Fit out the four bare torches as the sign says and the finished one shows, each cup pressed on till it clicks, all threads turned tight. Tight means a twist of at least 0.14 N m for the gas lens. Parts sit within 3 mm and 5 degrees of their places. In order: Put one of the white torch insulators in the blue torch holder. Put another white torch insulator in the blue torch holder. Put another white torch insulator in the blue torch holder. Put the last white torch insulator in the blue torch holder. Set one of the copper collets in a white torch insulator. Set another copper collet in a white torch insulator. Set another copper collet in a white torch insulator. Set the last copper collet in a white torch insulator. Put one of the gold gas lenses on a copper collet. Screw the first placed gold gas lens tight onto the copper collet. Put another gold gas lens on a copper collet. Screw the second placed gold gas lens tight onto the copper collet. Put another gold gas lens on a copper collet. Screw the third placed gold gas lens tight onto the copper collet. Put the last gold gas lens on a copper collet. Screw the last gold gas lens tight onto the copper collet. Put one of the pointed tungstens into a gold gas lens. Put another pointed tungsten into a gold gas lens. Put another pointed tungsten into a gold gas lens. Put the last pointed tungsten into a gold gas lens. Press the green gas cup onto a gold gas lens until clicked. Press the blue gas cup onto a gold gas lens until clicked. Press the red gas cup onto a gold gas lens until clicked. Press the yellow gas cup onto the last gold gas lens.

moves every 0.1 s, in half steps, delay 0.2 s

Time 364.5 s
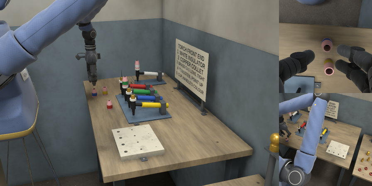C522 R431627620500600500474500597037t500469677i515529678m485529678e472494530

R498512502
R498528502
R498540502
R498544502e511526517
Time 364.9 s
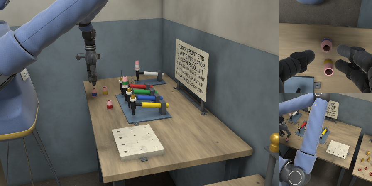C522 R431627620500600500474500597037t500469677i515529678m485529678e473495530

R496540500
R496534500t500505500i500496500m500496500
R498528500m500495500
R498524502t500505500i500496500
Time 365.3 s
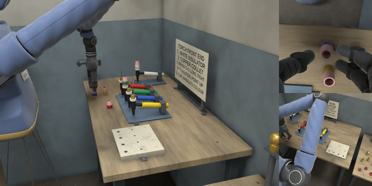C522 R431637620500600500474500597037t500469677i515529678m485529678e475500534

R498514502t500505500i500496500m500495500
Rt500505500i500496500m500495500
Rt500505500i500496500m500495500
Rt500505500i500496500m500495500
